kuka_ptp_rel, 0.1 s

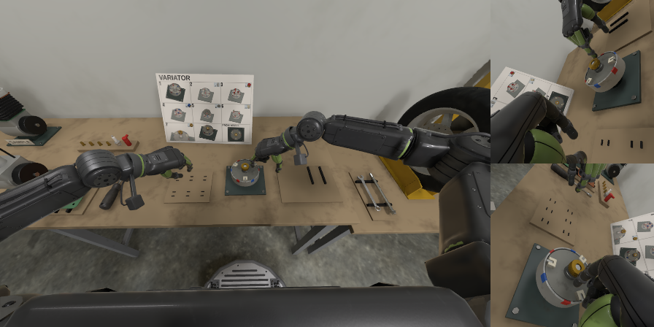R joints 83 44 -94 104 95 -47 -21, 454 -77 880, 0 0 -100, 25 97 0, 53, tips 15 0 124, 13 91 126, 6 43 74, -10 40 66, -21 39 60. L joints 34 73 -44 130 65 -40 -4, 415 196 910, 30 -8 -95, -54 80 -24, 8, tips 15 -31 124, 15 -63 125, 6 -44 74, -10 -40 66, -21 -39 60. Torso joints 390. Base. Head -1 51. Camera 98 -1 1352, 62 -1 -78, -2 -100 0

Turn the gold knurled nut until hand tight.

R: PTP_REL {A1 0.06, A2 0.10, A3 -0.23, A4 1.35, A5 -1.18, A6 0.26, A7 1.69}
R: GRIP(54.0)
R: SET_index({index_x 0.4, index_y 1.3, index_z 0.2})
L: GRIP(7.8)
